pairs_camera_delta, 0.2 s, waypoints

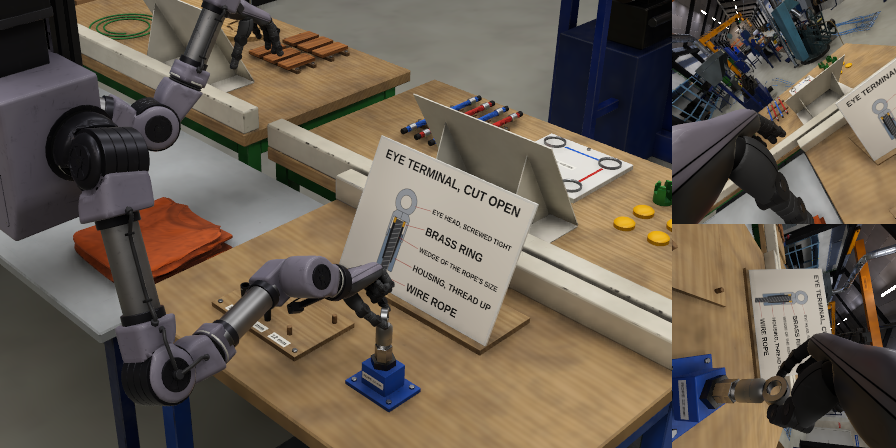R 92 166 1999, 65 68 34, 23 -61 76, 22, tips 15 20 124, 22 69 126, 5 45 63, -12 42 56, -28 39 51. L -170 -356 2275, 0 86 51, -73 35 -59, 96, tips 15 12 123, 26 -105 124, 5 -106 125, -16 -106 122, -40 -102 103. Base. Camera 1338, 0 -86 -51

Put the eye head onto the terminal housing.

R: position x=+2 y=+0 z=+0 rotation rx=+1.0 ry=-4.8 rz=+8.2 grip=+1 thumb thumb_x=+0 thumb_y=-1 thumb_z=+0 index index_x=+0 index_y=+1 index_z=+0 middle middle_x=+0 middle_y=+0 middle_z=+0 ring ring_x=+0 ring_y=+0 ring_z=+1 little little_x=+0 little_y=+0 little_z=+0 | L: position x=+0 y=+0 z=+0 | base forward=+0 left=+0 turn_left=+0.0
